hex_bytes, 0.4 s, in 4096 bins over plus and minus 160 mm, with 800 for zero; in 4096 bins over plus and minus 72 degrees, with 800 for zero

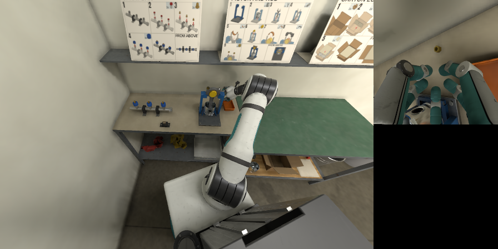R 289 682 818, -49 71 51, 6 61 -79, 29, tips 0 -22 146, 21 -7 147, 13 18 146, -13 18 147, -21 -7 147. Base. Camera 772, 0 80 61, 100 0 0

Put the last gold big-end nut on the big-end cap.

84A6BDB258BF83790ED18800800800800800800800800800800800800800800800800800800
